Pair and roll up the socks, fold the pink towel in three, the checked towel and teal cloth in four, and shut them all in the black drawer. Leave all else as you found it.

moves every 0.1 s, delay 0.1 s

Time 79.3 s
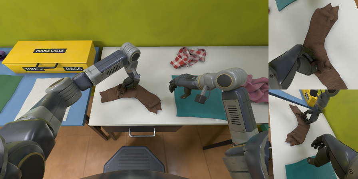C558 R552631325500600500429500571040t515519625i521575625m504574625r487575622l472577609e595619247 L487650346441579482425439477016t515466623i521435625m504434625r487437621l472436609e435599307 E500558

L508497502t500497500r500501500l500501500
L513495503t499502501i500499501
L516491504t499503501r500501500l500501500
L513485504501500497500m500501500r500502500l500501500
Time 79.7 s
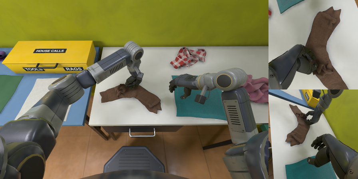C558 R552631325500600500429500571040t515519625i521575625m504574625r487575622l472577609e595620247 L492649347441579482425438477013t515464623i521436625m504435625r487438621l472436609e438597309 E500558

L504478501503499492500t500508501i500499500m500499500r500496500l500495500
L495475498504499488500t500507501m500499500l500495500
L490476496505499485500
L488482495505499485500
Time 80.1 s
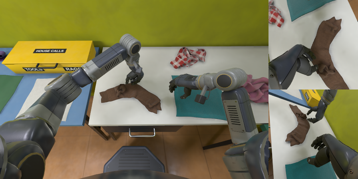C558 R552631325500600500429500571040t515519625i521575625m504574625r487575622l472577609e595620247 L493639348452587485418450473021t515471624i521435625m504434625r487435621l472433609e435596309 E500558

L487491495504499487500
L485498494503500489500
L482499493504500489500e475516478
L479499492504500489500
